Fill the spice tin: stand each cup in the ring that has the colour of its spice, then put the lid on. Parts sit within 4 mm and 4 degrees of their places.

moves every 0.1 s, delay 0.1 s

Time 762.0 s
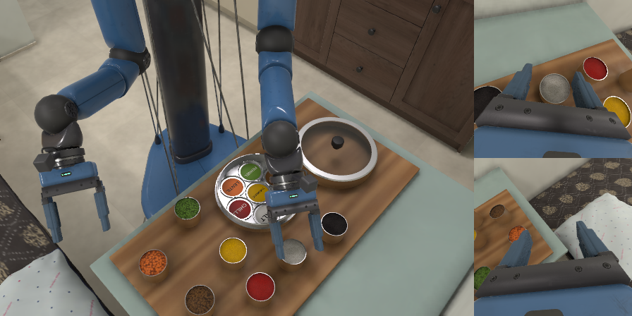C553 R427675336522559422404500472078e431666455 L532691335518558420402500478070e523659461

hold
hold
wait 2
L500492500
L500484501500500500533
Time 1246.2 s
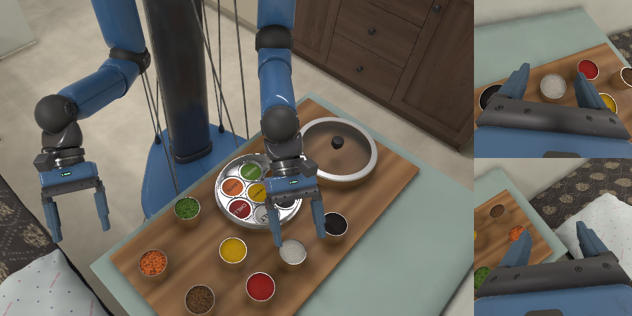C553 R427675336522559422404500472078e431666455 L531683338518558420402500478078e523660464

hold
L500506498
L501513495
L502514493
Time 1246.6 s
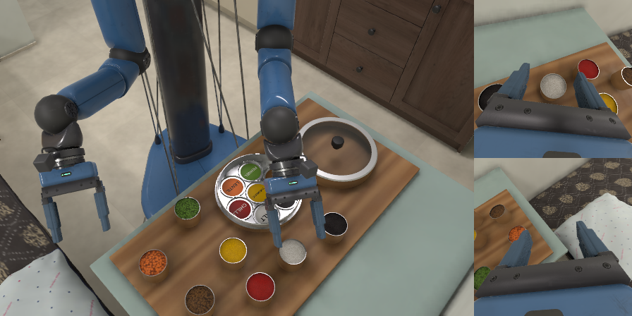C553 R427675336522559422404500472078e431666455 L531685338518558421402500478078e523660464

L502512494
L501508496
L500506498500500500467
L500503499
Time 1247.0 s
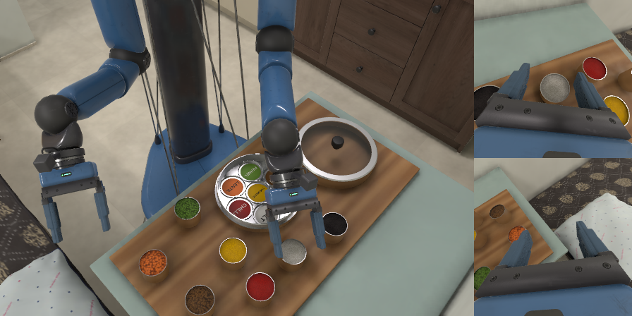C553 R427675336522559422404500472078e431666455 L532690335518558420402500478078e523659462

L500502499
hold
hold
hold
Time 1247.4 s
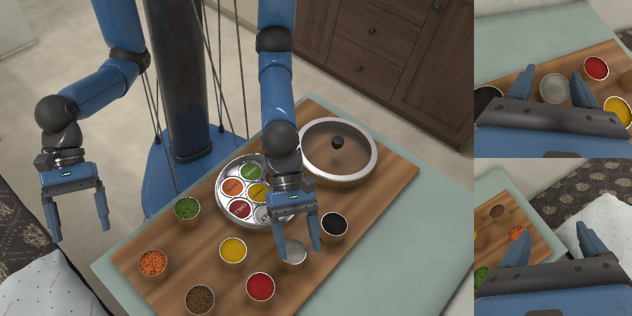C553 R427675336522559422404500472078e431666455 L532691334518558421402500478054e523659461

hold
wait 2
L500492501
L500484501500500500533
L499479504
